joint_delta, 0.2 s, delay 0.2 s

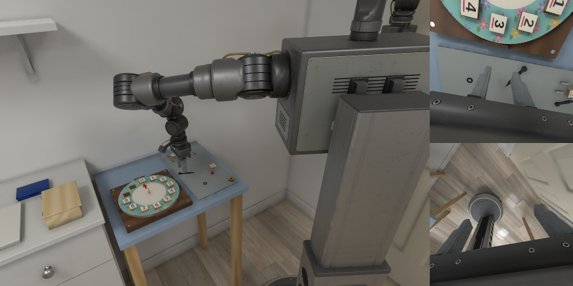R joints -31 139 43 113 -72 37 150, 453 -358 487, 0 0 -100, 0 -100 0, 110. L joints 61 78 -96 107 -58 -15 54, 335 519 82, 0 0 -100, 87 49 0, 36. Torso joints 913. Camera -621 376 755, 86 -1 -50, -3 -100 -4

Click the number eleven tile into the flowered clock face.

L521343517479430464639500
